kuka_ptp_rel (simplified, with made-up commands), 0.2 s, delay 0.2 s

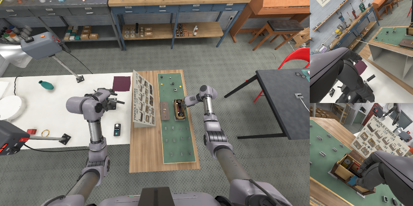R joints 26 14 62 53 -96 -98, 488 -277 121, -1 7 -100, -6 100 7, 14, tips 15 32 124, 22 62 125, 5 61 125, -11 40 66, -27 38 59. L joints 8 10 122 21 -94 -10, 480 270 319, 0 0 -100, -94 34 0, 96, tips 15 12 123, 26 -105 124, 5 -106 125, -16 -106 122, -40 -102 103. Torso joints 732. Base. Head -3 69. Camera 216 -3 939, 36 -2 -93, -5 -100 0

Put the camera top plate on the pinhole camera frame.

R: PTP_REL {A1 -0.33, A2 0.33, A3 1.85, A4 0.52, A5 -0.93, A6 1.23}
R: GRIP(14.9)
